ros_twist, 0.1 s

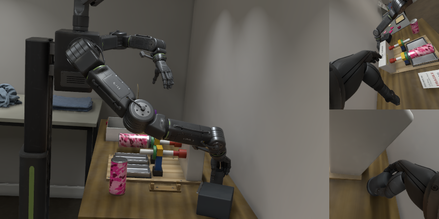R 608 -271 51, 0 0 -100, 60 80 1, 41, tips 14 14 105, 18 67 106, 3 69 105, -10 62 102, -23 62 92. L 422 140 330, -4 0 -100, -34 94 1, 81, tips 12 21 98, 18 -99 98, 3 -100 100, -11 -100 96, -23 -96 80. Base. Camera 115 -1684 624, 18 96 -22, 98 -16 9

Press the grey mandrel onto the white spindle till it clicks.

right_twist: {linear: {x: 0.006, y: 0.003, z: 0.125}, angular: {x: -0.04, y: -0.17, z: 0.18}}
right_gripper: {position: 0.026}
right_thumb: {thumb_x: -0.010, thumb_y: -0.011, thumb_z: 0.000}
right_index: {index_x: 0.000, index_y: 0.000, index_z: 0.000}
right_middle: {middle_x: 0.000, middle_y: 0.000, middle_z: 0.000}
right_ring: {ring_x: 0.000, ring_y: 0.000, ring_z: 0.000}
right_little: {little_x: 0.000, little_y: 0.000, little_z: 0.000}
left_twist: {linear: {x: 0.000, y: 0.000, z: 0.000}, angular: {x: 0.00, y: 0.00, z: 0.00}}
left_gripper: {position: 0.081}
left_thumb: {thumb_x: 0.000, thumb_y: 0.000, thumb_z: 0.000}
left_index: {index_x: 0.000, index_y: 0.000, index_z: 0.000}
left_middle: {middle_x: 0.000, middle_y: 0.000, middle_z: 0.000}
left_ring: {ring_x: 0.000, ring_y: 0.000, ring_z: 0.000}
left_little: {little_x: 0.000, little_y: 0.000, little_z: 0.000}
cmd_vel: {linear: {x: 0.000, y: 0.000}, angular: {z: 0.00}}
